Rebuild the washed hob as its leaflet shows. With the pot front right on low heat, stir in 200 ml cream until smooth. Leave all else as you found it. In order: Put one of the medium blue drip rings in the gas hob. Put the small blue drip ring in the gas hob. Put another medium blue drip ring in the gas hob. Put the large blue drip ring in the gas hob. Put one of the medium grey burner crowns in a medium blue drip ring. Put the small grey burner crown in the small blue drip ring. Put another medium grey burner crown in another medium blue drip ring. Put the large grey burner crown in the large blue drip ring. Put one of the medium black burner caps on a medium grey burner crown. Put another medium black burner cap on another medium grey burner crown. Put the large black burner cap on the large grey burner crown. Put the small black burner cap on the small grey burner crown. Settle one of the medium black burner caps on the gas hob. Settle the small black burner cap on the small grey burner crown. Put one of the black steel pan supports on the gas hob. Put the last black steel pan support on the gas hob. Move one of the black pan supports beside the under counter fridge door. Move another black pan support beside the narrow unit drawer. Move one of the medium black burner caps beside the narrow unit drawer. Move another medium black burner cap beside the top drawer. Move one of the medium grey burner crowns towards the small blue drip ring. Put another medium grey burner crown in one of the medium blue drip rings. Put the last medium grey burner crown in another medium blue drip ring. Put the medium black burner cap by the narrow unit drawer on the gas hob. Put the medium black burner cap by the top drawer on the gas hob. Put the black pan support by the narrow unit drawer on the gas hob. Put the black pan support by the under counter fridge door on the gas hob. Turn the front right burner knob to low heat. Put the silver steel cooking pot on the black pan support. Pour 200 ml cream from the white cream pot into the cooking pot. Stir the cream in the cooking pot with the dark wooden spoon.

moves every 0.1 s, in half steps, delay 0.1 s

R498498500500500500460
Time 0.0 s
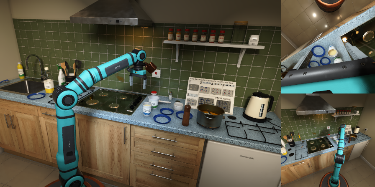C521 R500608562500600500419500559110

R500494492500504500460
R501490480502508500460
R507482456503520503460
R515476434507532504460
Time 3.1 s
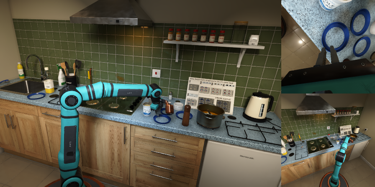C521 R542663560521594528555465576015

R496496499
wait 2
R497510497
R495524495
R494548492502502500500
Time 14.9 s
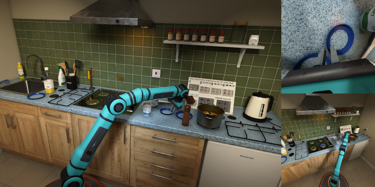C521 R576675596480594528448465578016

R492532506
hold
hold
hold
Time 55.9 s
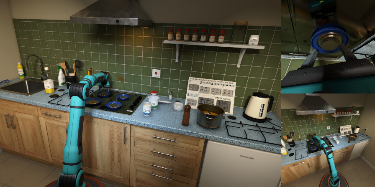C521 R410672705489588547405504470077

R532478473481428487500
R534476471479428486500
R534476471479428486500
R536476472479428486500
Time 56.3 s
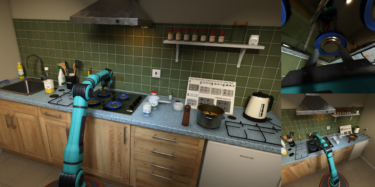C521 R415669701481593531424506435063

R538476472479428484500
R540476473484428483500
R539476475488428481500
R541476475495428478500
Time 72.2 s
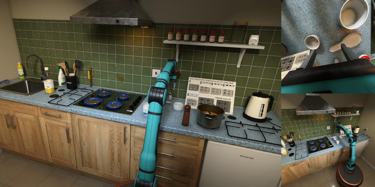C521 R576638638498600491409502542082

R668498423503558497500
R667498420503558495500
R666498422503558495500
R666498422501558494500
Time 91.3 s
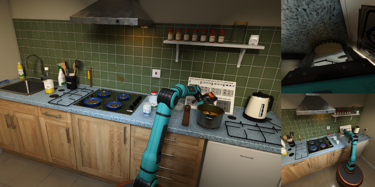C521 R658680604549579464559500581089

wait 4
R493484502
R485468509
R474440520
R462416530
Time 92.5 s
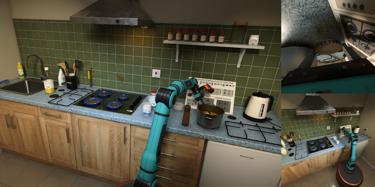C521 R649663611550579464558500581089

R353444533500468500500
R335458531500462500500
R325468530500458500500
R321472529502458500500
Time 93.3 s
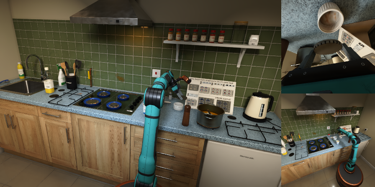C521 R597650622560579487522500598089

R319474529500456502500
R319472531501456502500
R319474531501456502500
R319474531501458502500
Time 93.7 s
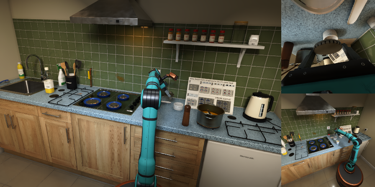C521 R568646627562579501498500600089

R317478530500458502500
R317482530500458502500
R315488532500456502500
R315494532501456502500
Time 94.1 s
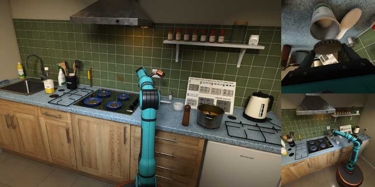C521 R539642632560579515475501597089

R315500532501456502500
R315508530501456502500
R315516530500456502500
R315522530500456502500
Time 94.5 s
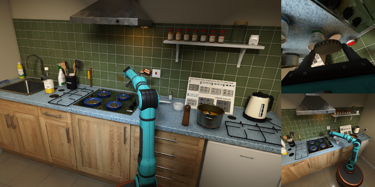C521 R509643638554579529452501588089

R315528532500456502500
R315530530501458502500
R315534530501458502500
R315536530501458502500
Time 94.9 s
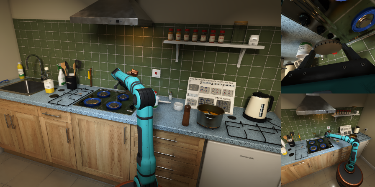C521 R480647643546579540433501574089

R313536529501456502500
R313536529500456500500
R314536527500456500500
R314538527500456502500
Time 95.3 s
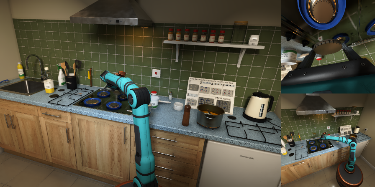C521 R450653648535579550417501556089

R313536529501456502500
R314536527501456502500
R314536527501456502500
R318536526500458502500
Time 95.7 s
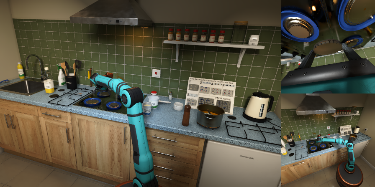C521 R421659652522579557406501535089

R333534524500460502500
R356532522501466502500
R399534516501476502500
R440536508501486502500
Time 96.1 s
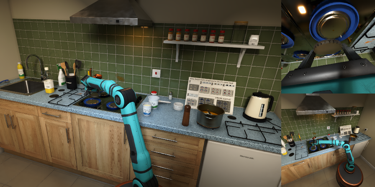C521 R395665656510579560401501515089

R474526504
R492514500
hold
hold
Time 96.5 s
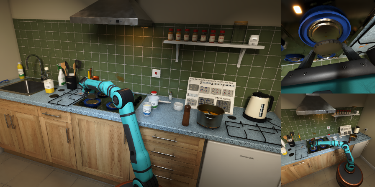C521 R389669657507579560401500511089

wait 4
R503496497
hold
hold
hold
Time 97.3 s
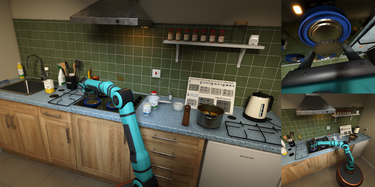C521 R389669657507579560401500511089

R500496498
hold
R500498498
R501510496
R501524496
R501538496
R499544496
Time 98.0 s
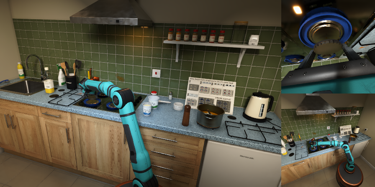C521 R390672657507579560401500511089

R499542496
R501534496
R501520496
R501508496500500500510
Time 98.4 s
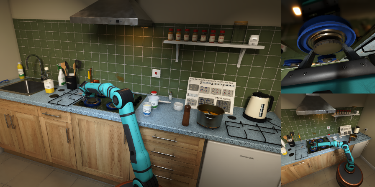C521 R389679657507579560401500511089

R501500496500500500509
hold
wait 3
R501486488
R503472478
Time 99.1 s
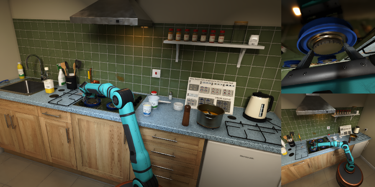C521 R390680657507579560401500511098

R523456467500504500500
R550450459500512502500
R592450455497520503500
R629452454495530503500
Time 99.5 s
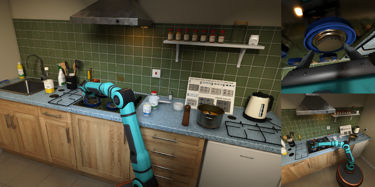C521 R392675653508579560401500513098

R658454453495536505500
R671456452493538504486
R678456450493540504500
R680454448493540504500
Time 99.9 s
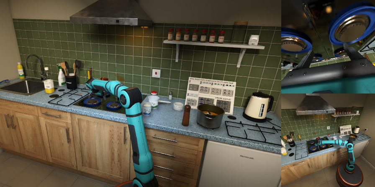C521 R415668646516581556405498530092

R680454448493542502500
R680454448493542502500
R680456450493542502500
R680456450493542502500
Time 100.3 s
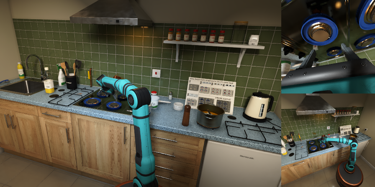C521 R443661638525584548414497550084

R680456448493540504500
R678454448493540504500
R678454448493540504500
R678454448493542502500
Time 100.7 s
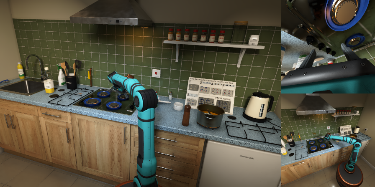C521 R472654631532586539427496568084

R678454448493542502500
R678454448493542502500
R678454448493542502500
R678454448493542502500
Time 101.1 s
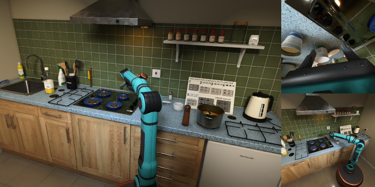C521 R500647623537589528445497583084

R678454448495540503500
R676454447495540505500
R676454447497540505500
R676454449499542506500
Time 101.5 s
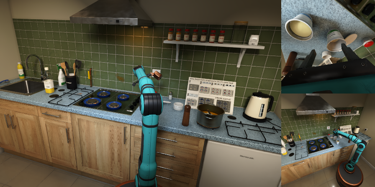C521 R529641615539590516464499593084

R676454449501542504500
R676452449501542504500
R676454449501540504500
R675454451502540507500
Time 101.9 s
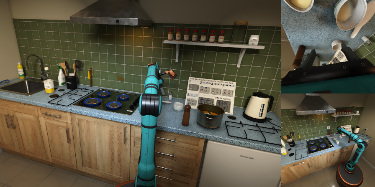C521 R557634607538592507487498599084

R675456451502540507500
R677454452500542506500
R675454451500542506500
R675454451501542504500
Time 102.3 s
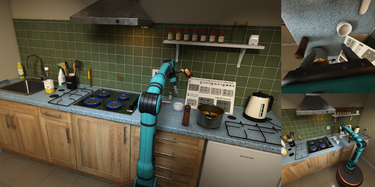C521 R584627599535594500509497600084

R675456451501540504500
R675454451501540504500
R675454451500540506500
R675456451500540506500
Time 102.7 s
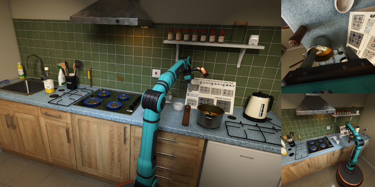C521 R612620592530595493531497595084

R675456451500540506500
R675456451500540506500
R671456452500540506500
R664460457500538506500
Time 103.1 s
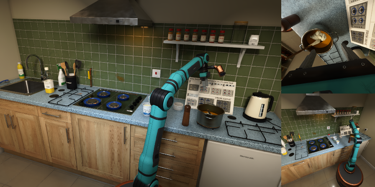C521 R640613585524596488552498586084

R643470464501534504500
R616482472501530504500
R575490482
hold
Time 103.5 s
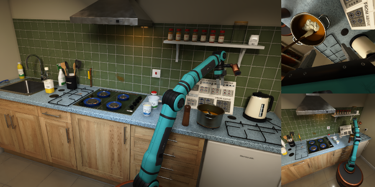C521 R664608578517597485568499574084

R511496497
hold
hold
hold
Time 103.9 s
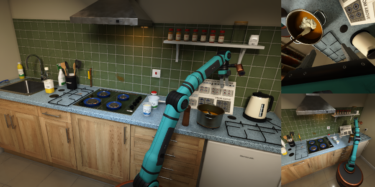C521 R669607577516597484571500571084

R498498500
hold
R494498500
hold
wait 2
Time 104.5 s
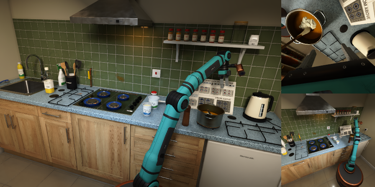C521 R669608577516597484571500571084

hold
R504500499500502500500
R515506500500504500500
R528518503
R542534506
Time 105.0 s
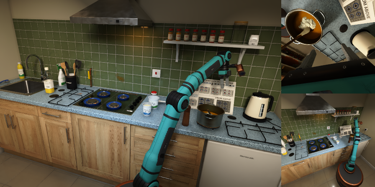C521 R670608577516597484571500570084

R552562515
R560588523
R564606531
R566616533
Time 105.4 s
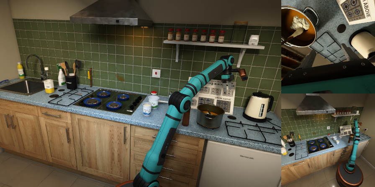C521 R679619580516597484572500570084

R567620536
R567620536
R567620536
R567620536
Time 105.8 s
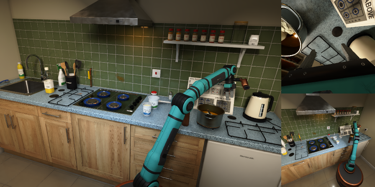C521 R690638586515597484572500570084

R564616533
R558608531
R547584524
R534560519
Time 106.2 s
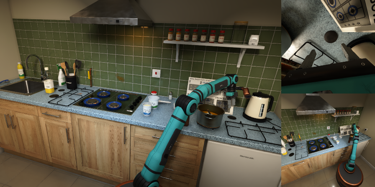C521 R701657591515597484572500570084

R518532511
hold
R500502500
hold
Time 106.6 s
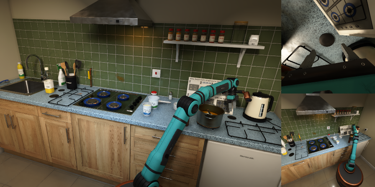C521 R704664593516597484572500570084

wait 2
R499510498
R500524494
R502546490
R505562487500502500500
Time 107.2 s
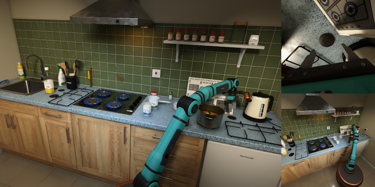C521 R705665593516597484572500570084

R505566487
R505562487
R503550488
R502540490
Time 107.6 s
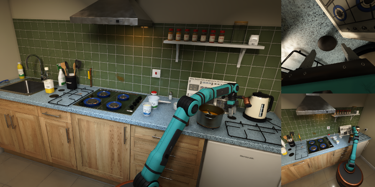C521 R706676591515597484572500569084

R501524494
hold
hold
hold
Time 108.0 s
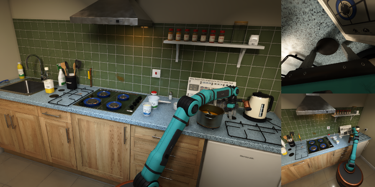C521 R707681590515597484572500569084

R498496500500500500460
R498496500500500500460
R498498500500500500460
R498498500500500500490
